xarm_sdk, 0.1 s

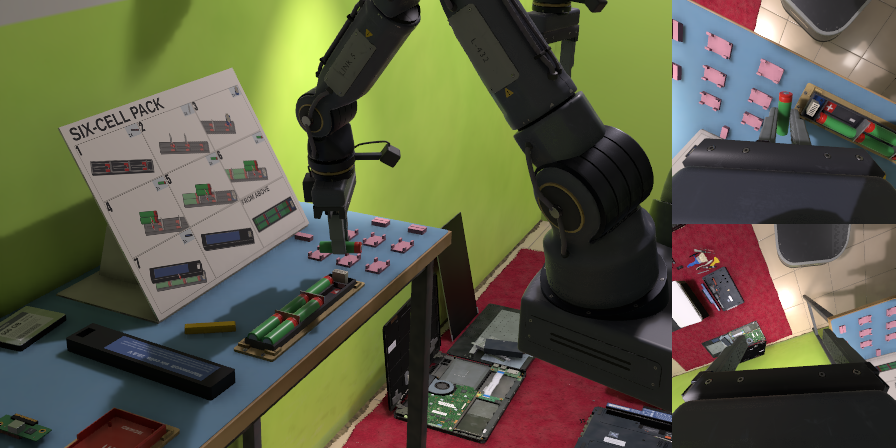R 393 -210 245, 0 0 -100, 0 100 0, 110. L 468 217 57, 4 -17 -98, -56 81 -17, 17. Base. Camera -486 1208 637, 65 -67 -37, -72 -70 0
right.set_servo_cartesian([392.7, -210.3, 245.2, 180.0, -0.1, -180.0])
right.set_gripper_position(850)
left.set_servo_cartesian([467.6, 216.6, 57.3, -170.5, -3.5, -145.9])
left.set_gripper_position(131)
base.move(0.0, 0.0, 0.0)

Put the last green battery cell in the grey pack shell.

right.set_servo_cartesian([392.7, -210.4, 245.2, 180.0, -0.1, -180.0])
left.set_servo_cartesian([452.3, 236.0, 57.6, -168.6, -4.4, -125.5])
left.set_gripper_position(0)
